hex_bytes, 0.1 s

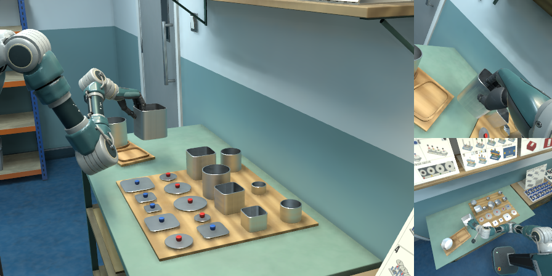R -269 483 1735, 27 94 21, 69 -34 64, 0, tips 16 42 123, 21 56 125, 4 52 125, -13 50 121, -28 52 109. Base. Camera 1510, -1 32 95, 100 2 0

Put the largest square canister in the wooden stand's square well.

9337EF7F17FC8147D7FFF800800800800800800800800800800800800800800800800800800
